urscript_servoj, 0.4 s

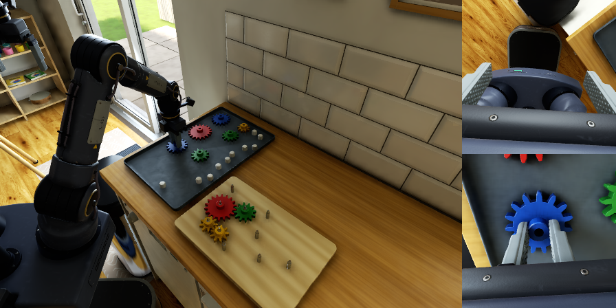R joints 6 29 -22 96 -11 49 27, 447 -393 939, 0 0 -100, -71 -71 0, 23. L joints -49 28 -3 59 -13 108 44, 378 -16 1286, 0 0 -100, 0 -100 0, 110. Torso joints 543. Base. Camera -381 -611 1627, 74 1 -67, -1 -100 -2
servoj([0.0980, 0.4979, -0.3842, 1.6772, -0.1881, 0.8564, 0.4725]) # right
rq_move(201) # right
servoj([-0.8580, 0.4825, -0.0463, 1.0323, -0.2277, 1.8791, 0.7720]) # left
rq_move(0) # left
set_torso([0.543])
set_base([0.000, 0.000, 0.0000])

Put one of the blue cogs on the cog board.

servoj([0.0680, 0.4202, -0.3922, 1.6539, -0.2038, 0.9582, 0.4730]) # right
rq_move(254) # right
set_base([0.000, 0.000, 0.0005])
